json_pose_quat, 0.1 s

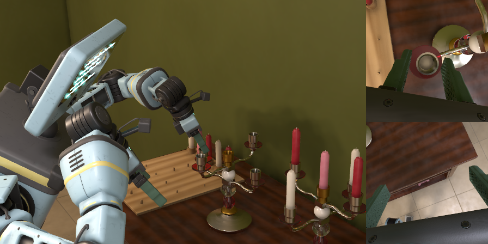R 401 -179 355, 54 20 -82, 34 -94 0, 110. L 526 324 225, 43 9 -90, 18 -98 -1, 42. Base. Camera 493 -1256 928, -2 93 -37, 100 0 -4
{"right": {"position": [0.401, -0.179, 0.355], "rotation": [0.053, -0.939, -0.166, -0.296], "gripper": 0.110}, "left": {"position": [0.526, 0.324, 0.225], "rotation": [0.027, -0.970, -0.087, -0.226], "gripper": 0.042}, "base": [0.000, 0.000, 0.000]}

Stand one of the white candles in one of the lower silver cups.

{"left": {"position": [0.531, 0.342, 0.248], "rotation": [0.025, -0.972, -0.079, -0.222], "gripper": 0.037}}
